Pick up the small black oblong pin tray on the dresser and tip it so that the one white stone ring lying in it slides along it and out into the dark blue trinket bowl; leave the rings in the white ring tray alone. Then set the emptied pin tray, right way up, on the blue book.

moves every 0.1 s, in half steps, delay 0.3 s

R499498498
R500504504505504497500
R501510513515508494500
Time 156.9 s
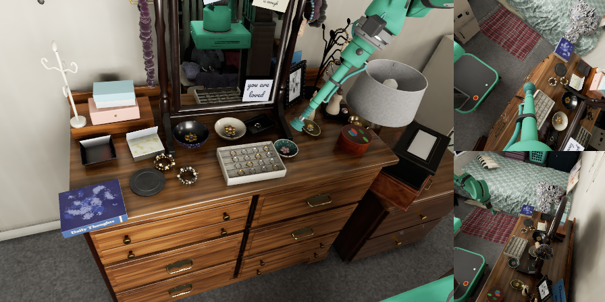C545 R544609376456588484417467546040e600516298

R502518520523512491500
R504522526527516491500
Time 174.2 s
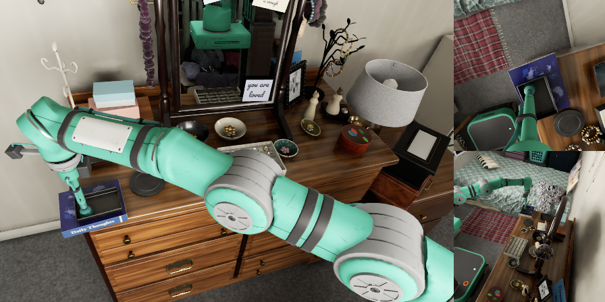C545 R424681363498600503481496598040e513597321

R504456500504500507500
R505462497504500507500
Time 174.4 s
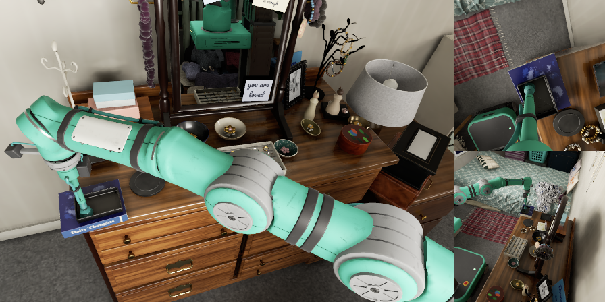C545 R424680363498600503481497598040e513597321

R507460496503500510500e523418491
R507464496502500508500
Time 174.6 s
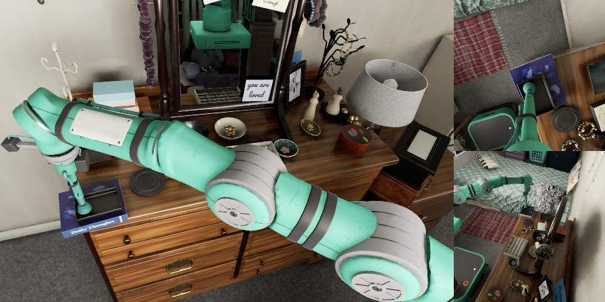C545 R424675363497600504481496598040e514593321

R510462497504500511500
R513468495505500513500
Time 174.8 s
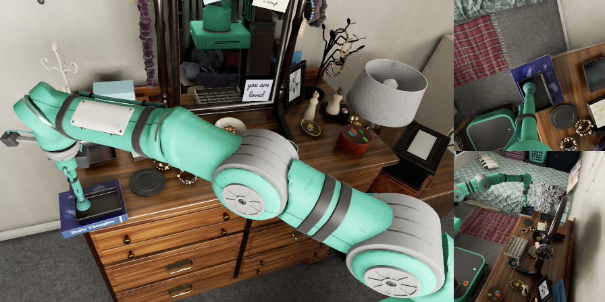C545 R424671363494600506481493598040e516584320

R515464494507500516500
R516468493507500516500
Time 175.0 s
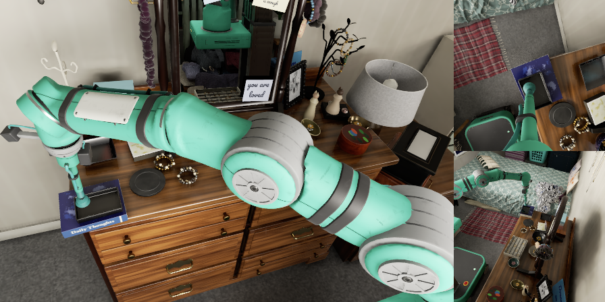C545 R425667363491599507482492598040e519576319

R520468490509498518500
R522470489508498521500
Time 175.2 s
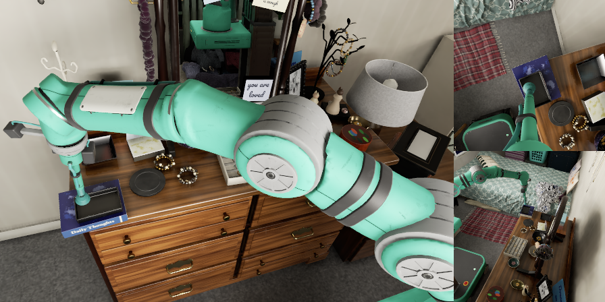C545 R426664362486599509482489598040e523567317

R525472487509500523500
R531474486511500526500
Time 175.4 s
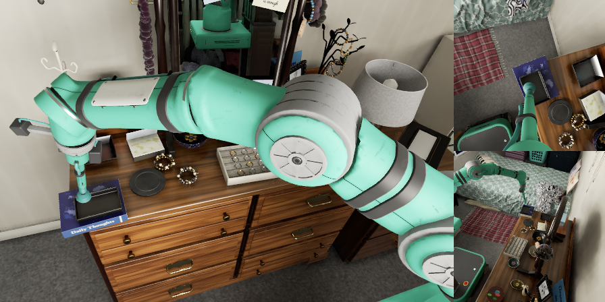C545 R428661361480597512483485597040e528558315

R535476484512500528500
R535478484512500528500
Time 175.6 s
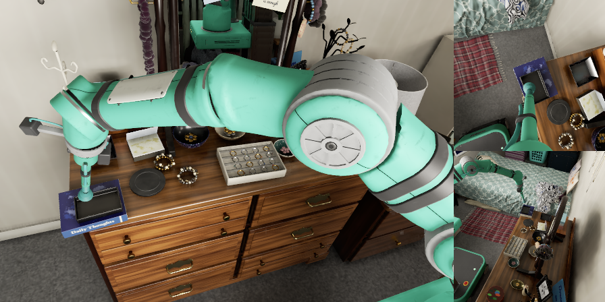C545 R430658360472595514483480597040e534550313

R533482485511500526500
R523488491507500516500
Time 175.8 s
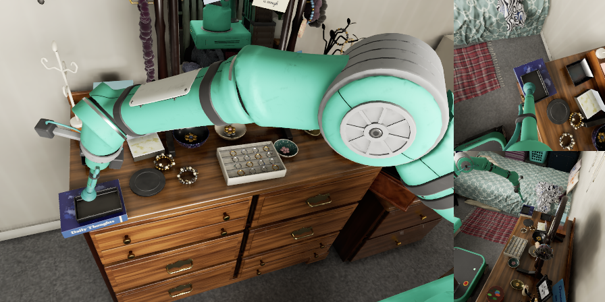C545 R433655359463591518486475596040e541543309

R510494497
hold
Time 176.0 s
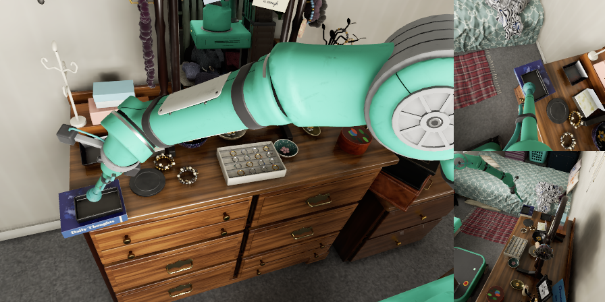C545 R437653357453585522489469594040e548538306

hold
hold
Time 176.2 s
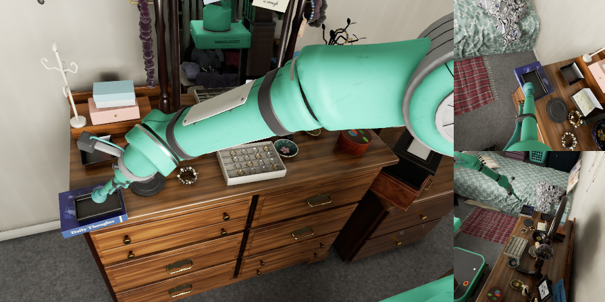C545 R440652356448582525491466594040e552535304

hold
hold
